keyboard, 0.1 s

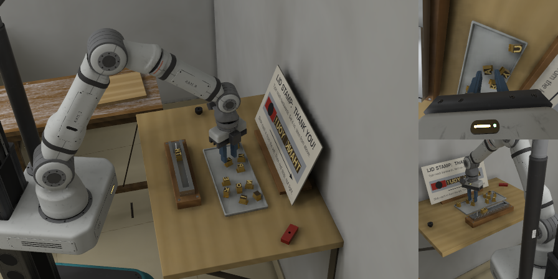R 2 1198 1343, 0 100 0, 80 0 60, 28. Camera 1242, -3 64 77, 100 5 0

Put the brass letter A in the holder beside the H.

> f4
